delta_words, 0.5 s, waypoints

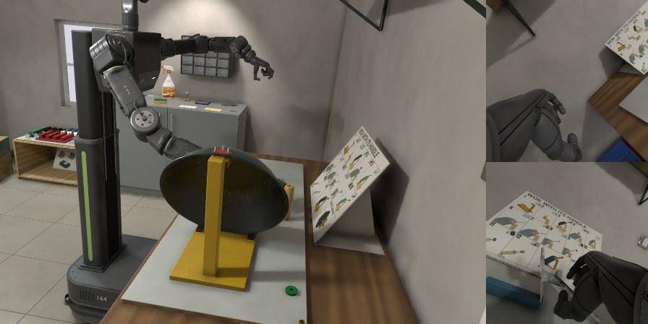R 157 484 1059, 66 75 8, 72 -60 -34, 12, tips 14 22 91, 14 57 92, 5 36 63, -8 33 55, -18 33 50. L 116 192 1723, 25 97 -6, -94 26 23, 23, tips 13 -15 91, 14 -64 92, 5 -37 62, -8 -34 55, -18 -33 50. Base. Camera 538, 3 33 94, 100 -8 0

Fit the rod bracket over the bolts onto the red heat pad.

R right 1 down 2 tipaway 0 close 7t501505500i501495500m500500500r500500500l500500500 L right 0 close 1t500500500i500500500m500500499l500500499 B500500500
